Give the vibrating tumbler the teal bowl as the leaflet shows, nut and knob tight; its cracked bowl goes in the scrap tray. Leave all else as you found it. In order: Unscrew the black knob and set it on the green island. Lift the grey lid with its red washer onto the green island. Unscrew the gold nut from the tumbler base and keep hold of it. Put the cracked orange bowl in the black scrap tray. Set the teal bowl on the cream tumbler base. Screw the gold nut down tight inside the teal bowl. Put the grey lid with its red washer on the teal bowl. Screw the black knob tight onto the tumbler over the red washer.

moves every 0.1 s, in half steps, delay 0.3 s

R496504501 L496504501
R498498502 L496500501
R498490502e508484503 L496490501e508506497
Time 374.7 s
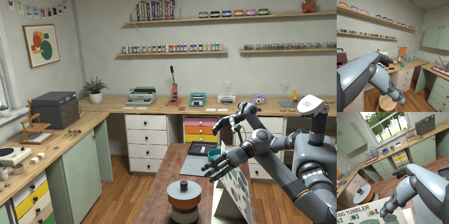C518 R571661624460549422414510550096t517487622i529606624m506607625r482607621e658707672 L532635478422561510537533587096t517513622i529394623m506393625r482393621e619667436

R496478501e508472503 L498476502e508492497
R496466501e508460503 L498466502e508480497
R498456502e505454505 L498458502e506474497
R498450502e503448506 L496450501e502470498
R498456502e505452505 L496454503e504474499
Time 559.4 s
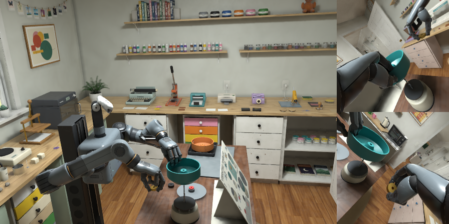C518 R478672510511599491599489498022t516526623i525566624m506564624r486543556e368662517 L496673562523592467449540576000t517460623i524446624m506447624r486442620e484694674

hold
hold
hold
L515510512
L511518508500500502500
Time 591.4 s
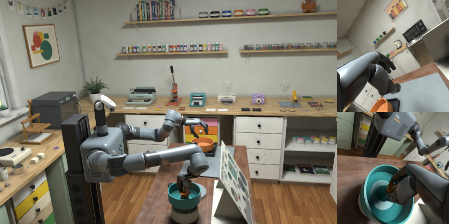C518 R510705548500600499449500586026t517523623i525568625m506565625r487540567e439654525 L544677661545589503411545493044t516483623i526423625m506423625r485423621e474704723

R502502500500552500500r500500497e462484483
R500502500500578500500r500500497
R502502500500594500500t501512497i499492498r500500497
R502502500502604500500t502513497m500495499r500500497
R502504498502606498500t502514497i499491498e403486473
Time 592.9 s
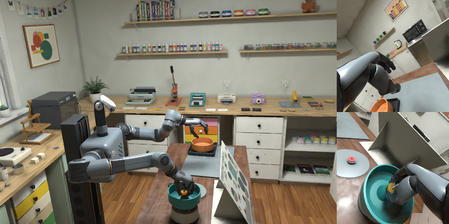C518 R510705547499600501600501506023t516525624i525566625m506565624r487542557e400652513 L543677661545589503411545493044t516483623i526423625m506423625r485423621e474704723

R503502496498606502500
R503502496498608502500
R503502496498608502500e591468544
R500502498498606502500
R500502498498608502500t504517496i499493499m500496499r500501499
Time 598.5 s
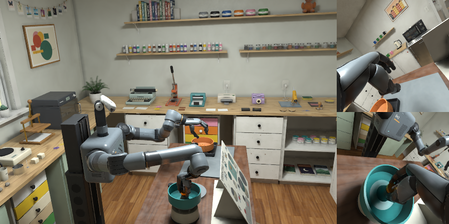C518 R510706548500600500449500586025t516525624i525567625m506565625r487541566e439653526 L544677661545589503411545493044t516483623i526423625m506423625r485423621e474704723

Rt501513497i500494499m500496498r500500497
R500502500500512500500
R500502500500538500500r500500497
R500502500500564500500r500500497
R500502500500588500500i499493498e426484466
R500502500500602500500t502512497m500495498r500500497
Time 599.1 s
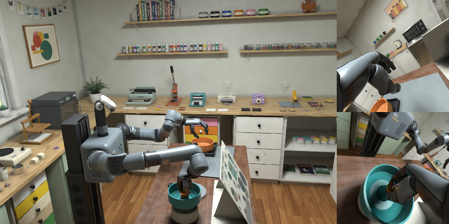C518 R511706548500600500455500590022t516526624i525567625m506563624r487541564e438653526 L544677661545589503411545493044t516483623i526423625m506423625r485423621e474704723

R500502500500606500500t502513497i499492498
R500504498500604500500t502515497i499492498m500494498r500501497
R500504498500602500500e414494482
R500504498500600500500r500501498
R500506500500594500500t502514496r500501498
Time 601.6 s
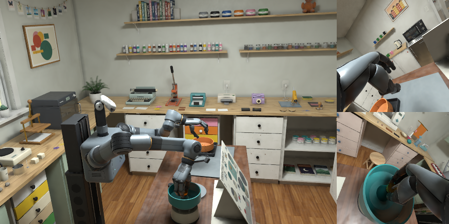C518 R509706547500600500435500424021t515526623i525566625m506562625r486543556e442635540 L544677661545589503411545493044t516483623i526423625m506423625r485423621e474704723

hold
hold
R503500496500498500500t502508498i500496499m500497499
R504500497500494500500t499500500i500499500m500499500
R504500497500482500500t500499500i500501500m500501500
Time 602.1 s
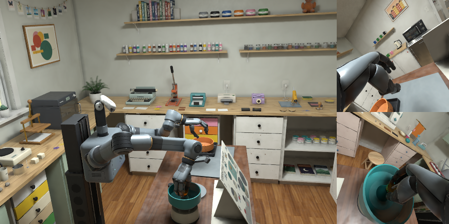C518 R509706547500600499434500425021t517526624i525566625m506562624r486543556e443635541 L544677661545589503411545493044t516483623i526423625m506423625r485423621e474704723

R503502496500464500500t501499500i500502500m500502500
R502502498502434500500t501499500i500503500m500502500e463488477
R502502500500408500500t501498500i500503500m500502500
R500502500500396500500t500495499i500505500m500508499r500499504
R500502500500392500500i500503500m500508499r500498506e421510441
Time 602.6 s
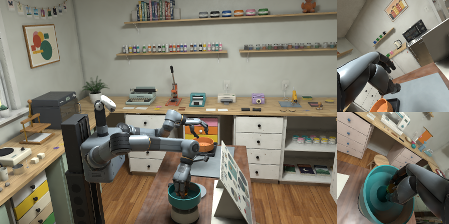C518 R510706547500600500450500413026t516523624i525568625m506565625r486543556e441635539 L544677661545589503411545493044t516483623i526423625m506423625r485423621e474704723

R500504500500392500500t500498500m500505500r500498508
R500504500500392500500t500501500
R500506500500392500500t500502500r500500504
R502504498500390500500t500502500
R502504498502392498500
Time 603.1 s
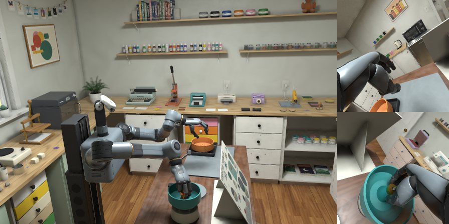C518 R510705547499600500543500410037t517519624i526572625m506573625r487540563e423636526 L544677661545589503411545493044t516483623i526423625m506423625r485423621e474704723

R500504498502396498500r500500501
R500502500502402498500
R502502500502408500500
R502502500502414500500
R502502500502416500500
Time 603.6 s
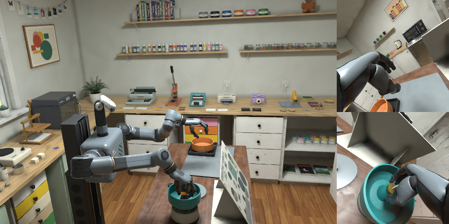C518 R510706547499600500599501486035t517521624i526572625m506573625r487540566e403648514 L544677660545589503411545493044t516483623i526423625m506423625r485423621e474704723

R502502500502416500500
R502500502502410500500e550504503
R501498504502402500500
R501502504502394500500
R501500504502392500500
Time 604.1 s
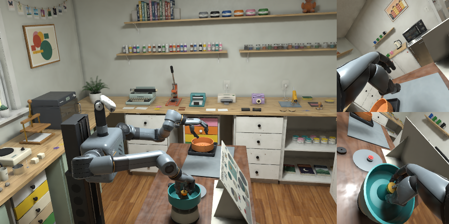C518 R510706547499600499579501561035t517521624i526572625m506573625r487540567e404649514 L544677661545589503411545493044t516483623i526423625m506423625r485423621e474704723

R499500506502390502500
R499500506502394502500e600510538
R499502504502406502500
R499502504500424502500
R499502504499454504500
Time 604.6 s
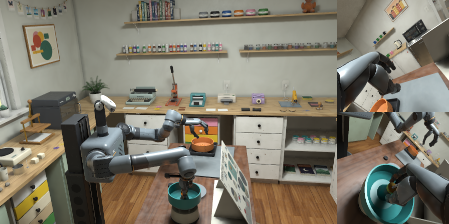C518 R510706547501600499494501600035t517521624i526572625m506573625r487540567e425652518 L544677661545589503411545493044t516483623i526423625m506423625r485423621e474704723

hold
R500502500500496502500
R498502500
Rt500502500i500497500m500498500
Rt500505500i499494500m500495500
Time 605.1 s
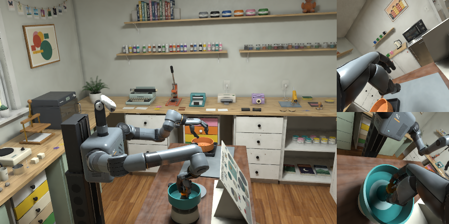C518 R510706548499600500449500586035t517521624i526572625m506573625r487540567e439654525 L544677661545589503411545493044t516483623i526423625m506423625r485423621e474704723

Ri499494500m500495500
Rt500505500i499494500m500494500
Rt500499500i500498500m500494500
Rm500494500
Rt500504499i500496499m500499499
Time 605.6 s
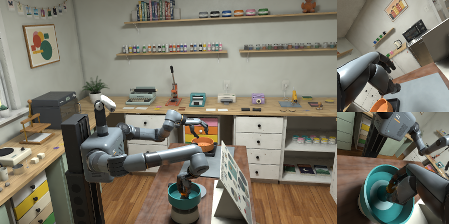C518 R510706548499600500449500586027t517524624i525567625m506568625r487540567e439654525 L544677661545589503411545493044t516483623i526423625m506423625r485423621e474704723

Rt501511498i499494498m500498498r500500498
R502502498500502500500t501514497i499493498m500497498r500500497
R502502500500522500500m500496498
R502502500500548500500i499492498m500495498r500500497e462486483
R502502500500576500500r500500497
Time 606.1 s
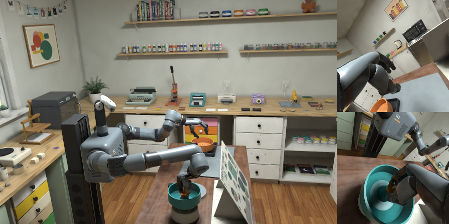C518 R510706548499600500449500586024t517524624i525566625m506565624r487540566e439654525 L544677661545589503411545493044t516483623i526423625m506423625r485423621e474704723

R502502500500594500500t501513497i499491498r500500497
R502502498500604498500m500494498r500500497e406484465
R502502498500606498500t502515497i499490498
R502504498500604500500r500501497
R502504498500602500500i499490497
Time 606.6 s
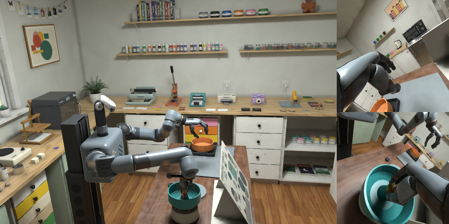C518 R510706547499600499508501600024t516525623i525566625m506565624r487540561e427652519 L544677660545589503411545493044t516483623i526423625m506423625r485423621e474704723

R503506496500598500500r500501498
R503506496500592500500
R502506498500590500500
R502504498500590498500r500501499
R503504496498588500500
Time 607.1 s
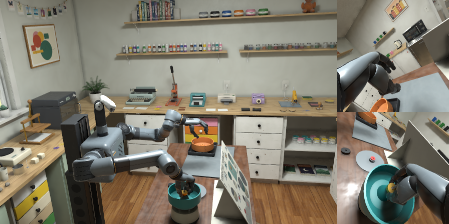C518 R510705547499600500585501553023t517525624i525566625m506564624r487542557e405651514 L543677661545589503411545493044t516483623i526423625m506423625r485423621e474704723

R503504496498594500500e521484507
R503504496498602500500
R500504498498606500500
R500504498500608500500
R500502498500606500500
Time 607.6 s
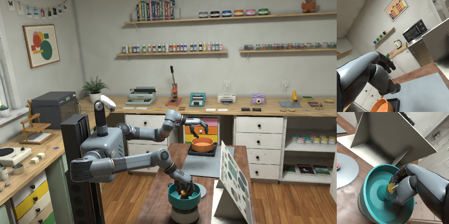C518 R510705548499600500596501472023t517524624i525565625m506564624r486543556e403651513 L544677661545589503411545493044t516483623i526423625m506423625r485423621e474704723

R500502498498606502500e591468542
R500502498498608502500
R500502500498606502500
R500502500499606504500t502516496i499493498e577478559
R500502502501604504500e565458573
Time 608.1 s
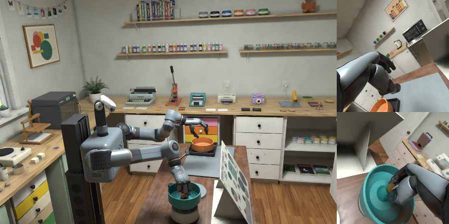C518 R510706547501600501531501405023t516524624i525565625m506564624r486543556e422645520 L544677661545589503411545493044t516483623i526423625m506423625r485423621e474704723

R499502504500592502500e550452577
R499500504500572502500e535460567
R500500502500542502500
R500500502500516500500
hold
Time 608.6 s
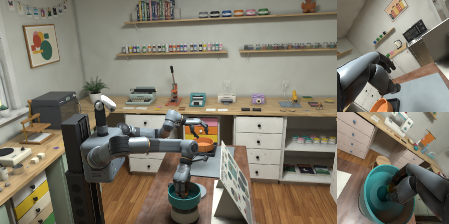C518 R510706547501600500444500417023t515525624i525565625m506565624r486543556e440637536 L544677661545589503411545493044t516483623i526423625m506423625r485423621e474704723

hold
Rt504516496
hold
hold
hold
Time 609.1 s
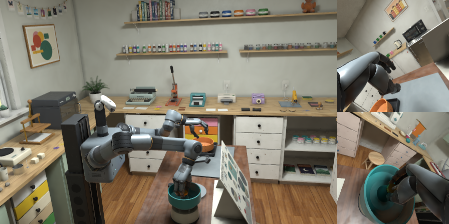C518 R510706547500600499434500425023t516525624i525565625m506565624r486543556e443635541 L544677660545589503411545493044t516483623i526423625m506423625r485423621e474704723

hold
Rt501509498i500495499m500497499
R500500502500494500500t500501500i500499500m500499500e496490503
R500500502500482500500t500499500i500501500m500501500
R500500502500464500500t500498500i500501500m500502500
R500500500500436500500t500498500i500502500m500502500
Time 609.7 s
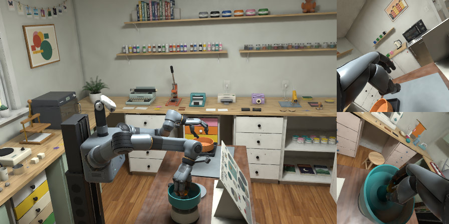C518 R510706547500600500434500424024t517525624i525566625m506565624r486543556e443635541 L544677661545589503411545493044t516483623i526423625m506423625r485423621e474704723

R500502498500408500500t500498500i500502500m500503500
R500502498500394500500t500497500i501506500m500505500r500499503e428498448
R500504500500392498500t500498500i500504500r500498506
R500504500500394498500t500499500m500503500r500498508
R500504500500394500500r500499506
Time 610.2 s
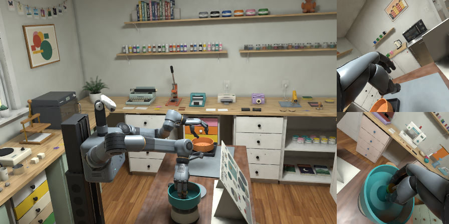C518 R510705547500600500486500401030t517522624i526569625m506569625r486543556e436633536 L544677661545589503411545493044t516483623i526423625m506423625r485423621e474704723

R502504498500394500500i500500499r500500504
R502504498502394498500
R500504498502392498500t500501500r500500502
R500504498502394498500
R502504500502400500500
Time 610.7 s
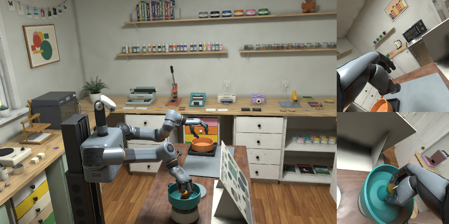C518 R510705548499600500575500434035t517520624i526572625m506572625r487540565e414641520 L544677661545589503411545493044t516483623i526423625m506423625r485423621e474704723

R504504501502408498500
R504504501502414500500
R502502498502414500500
R500500500502414500500e532498502
R500500500502408500500
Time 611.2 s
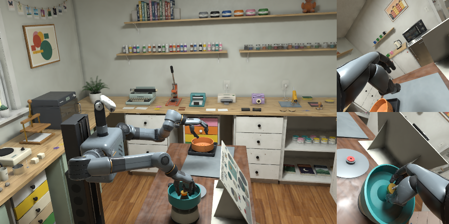C518 R510706548499600499598501520034t517521624i526572624m506572625r487540567e401649514 L544677661545589503411545493044t516483623i526423625m506423625r485423621e474704723

R502502502502400500500
R503500504502396500500
R501500506502392500500
R499500506502392502500
R499502504502392502500
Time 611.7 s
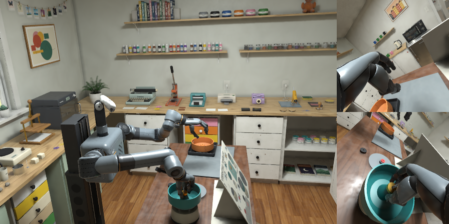C518 R510706547500600498549501587034t517521624i526572624m506572625r487540567e411649515 L544677660545589503411545493044t516483623i526423625m506423625r485423621e474704723

R500502502502408502500
R500502502499428504500
R500502502499458504500e537500525
R498504502500484502500
hold
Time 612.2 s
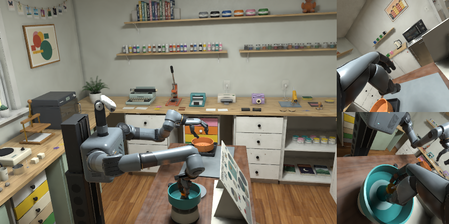C518 R510706548501600500461500592034t517521624i526572624m506572625r487540567e434652523 L544677661545589503411545493044t516483623i526423625m506423625r485423621e474704723

R500502500
Rt500503500i500499500m500497500
Rt500506500i500496500m500495500
Rm500495500
Rt500500499i500496500m500495500
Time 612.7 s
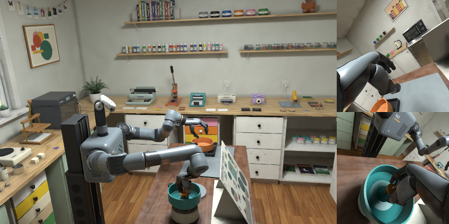C518 R510706548500600500449500586034t517521624i526572624m506572625r487540567e439653526 L544677661545589503411545493044t516483623i526423625m506423625r485423621e474704723

Rt500499500i500496501m500495500
Ri500496501m500495500
Ri500495500m500495500
R500502500i500500499m500494500
Rt500504499i500496499m500499499
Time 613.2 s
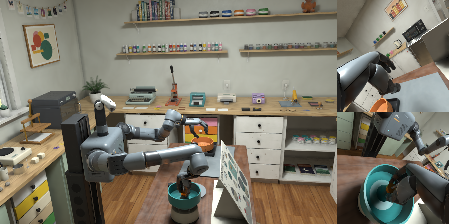C518 R510706548499600500449500586026t517523624i525567625m506564625r487540567e439653526 L544677661545589503411545493044t516483623i526423625m506423625r485423621e474704723

Rt501509498i500495499m500498498r500500498
Rt501512498i499493499m500497498r500500497
Rt501509498
R500502500500502500500r500500497
R500502500500524500500r500500497
R500502500500550500500r500500497
R500502498500578500500t501509498r500500497
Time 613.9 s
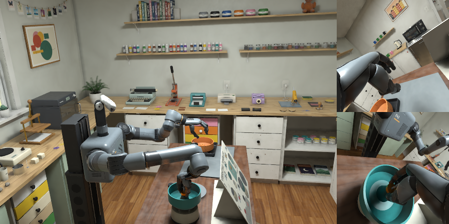C518 R510706548499600500450500586022t517525624i525566625m506562625r487540564e439653526 L544677661545589503411545493044t516483623i526423625m506423625r485423621e474704723

R500504498500596500500t501510498m500496498r500500497e416482467
R500504498500604500500t502511498i499493498
R500504498500606500500r500501498
R498504498500604500500r500501498
R498506498500602500500
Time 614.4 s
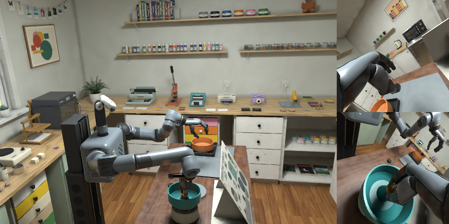C518 R510706548499600499500501600022t516525623i525565625m506562624r487540560e427651519 L544677661545589503411545493044t516483623i526423625m506423625r485423621e474704723

R498506498500596500500
R498506498500594500500i499492498r500501499
R498506500500590500500e464502497
R500506500498588498500
R500504500498590500500
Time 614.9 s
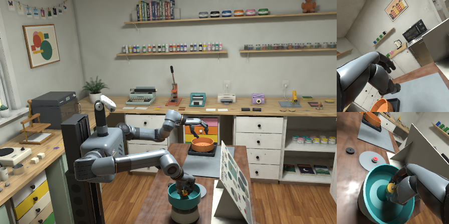C518 R510705547499600500581501559022t516525623i525565625m506562624r487541557e405651514 L544677661545589503411545493044t516483623i526423625m506423625r485423621e474704723

R498504500498596500500
R500504502498604500500
R500504502498606500500e564474517
R500504502498606500500
R500502502498608502500e588462538
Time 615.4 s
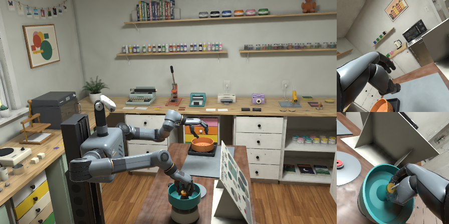C518 R510705547499600501598501479022t516525623i525565625m506562624r486542556e402651513 L544677661545589503411545493044t516483623i526423625m506423625r485423621e474704723

R500502502498606502500
R500502502498604502500e588470552
R500502502498606502500
R500502502498606502500e577474561
R501504504500602502500e567460575
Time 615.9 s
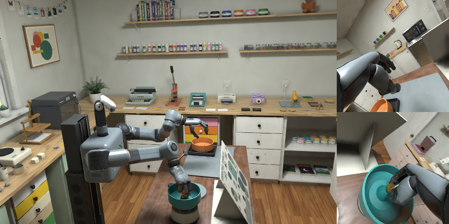C518 R510706547500600501538501408022t516525624i525565625m506561624r486542556e422644521 L544677661545589503411545493044t516483623i526423625m506423625r485423621e474704723

R501502504500592502500t504512498e552456578
R502500502500570502500
R504500503500540502500
R502502500
hold
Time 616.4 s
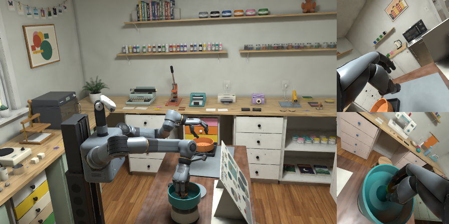C518 R509706547500600500448501414022t516525624i525565625m506561624r486542556e440636538 L544677661545589503411545493044t516483623i526423625m506423625r485423621e474704723

hold
R502502500498498500500t502508498i499494498m500497499
R502502500500494500500t501503500i500498500m500499500
R502502500500482500500t500499500i500501500m500501500e490490499
R502502500500466500500t500499500i500501500m500501500
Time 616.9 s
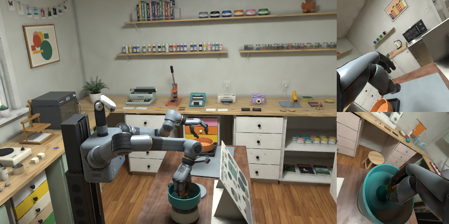C518 R509706547500600500434500425022t517525624i525565625m506562624r486542556e443636540 L544677661545589503411545493044t516483623i526423625m506423625r485423621e474704723

R502502498500436500500t500498500i500501500m500502500
R502502498500410500500t500498500i500502500m500502500
R502502500500400498500t500494500i501506500m500507500r500499502e434496453
R502504500500398498500t500495499i501506499m500509499r500499505
R500504500500396498500t500498499i500503499m500507499r500499505
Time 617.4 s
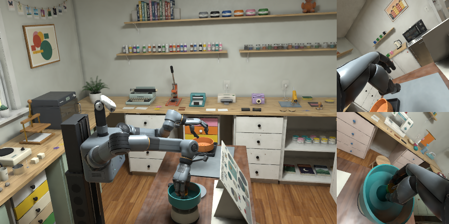C518 R510706547500600500457500410026t517523624i525568626m506564625r486542556e439634537 L544677661545589503411545493044t516483623i526423625m506423625r485423621e474704723

R500504500500398500500t500502500m500503500r500499506e415528444
R502504500500398500500r500499505
R502504500500398498500r500499504
R500504498502398498500m500499500r500500503
R501504496502398500500
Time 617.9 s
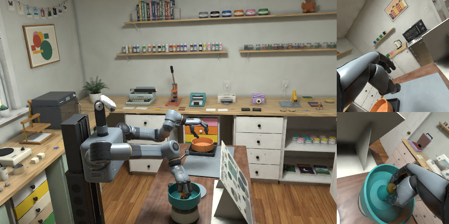C518 R510706547499600500549500413037t517519623i526573625m506573624r487541562e420638523 L544677661545589503411545493044t516483623i526423625m506423625r485423621e474704723

R502504498502402500500
R502502500502408498500
R502502500502418498500
R502502500502428500500
R502502500502452500500
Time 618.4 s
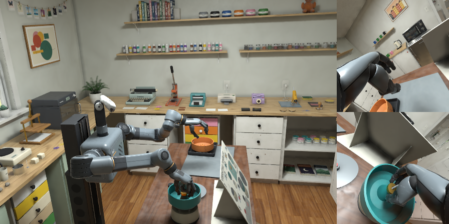C518 R510706548499600499599501489035t517521624i526573625m506573624r487540567e402649514 L544677660545589503411545493044t516483623i526423625m506423625r485423621e474704723

hold
R500502502502496500500
R500502502
hold
hold
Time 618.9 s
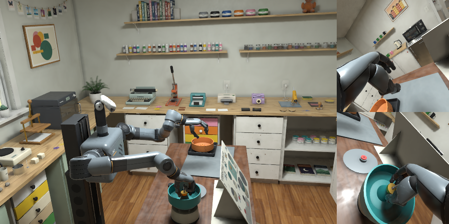C518 R510706547500600500592500540035t517521624i526573625m506573624r487540567e402649514 L544677661545589503411545493044t516483623i526423625m506423625r485423621e474704723

hold
hold
R502504500
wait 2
R500502500
R500502500
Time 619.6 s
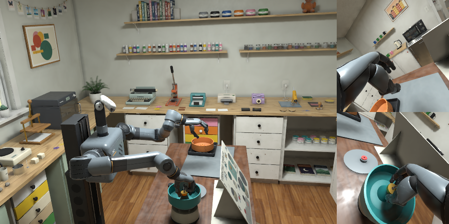C518 R510706547499600500592500540035t517521624i526573625m506573624r487540567e402649514 L544677661545589503411545493044t516483623i526423625m506423625r485423621e474704723

Rt500504500i500496500m500496500
Rt500505500i500495500m500495500
Rt500505500m500495500
Rt500500499i500495500m500495500
Rt500499500i500495500m500495500
Ri500499500m500495500
Ri500501500m500495500
